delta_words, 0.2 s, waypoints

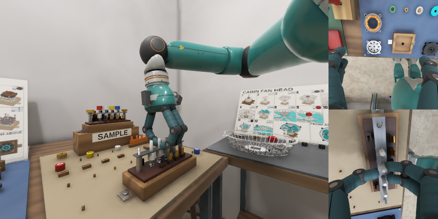R -2 97 291, 10 99 -9, 71 -13 -69, 11, tips 0 -15 129, 12 12 131, -12 12 131. L -434 -113 -68, 0 100 0, 70 0 72, 126, tips 0 75 145, 12 -74 147, -12 -74 147. Base. Head -46 1. Camera 159, 0 2 100, 100 0 0

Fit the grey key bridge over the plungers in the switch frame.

R right 0 open 6t500496500i500504500m500504500 B500500500 E501501
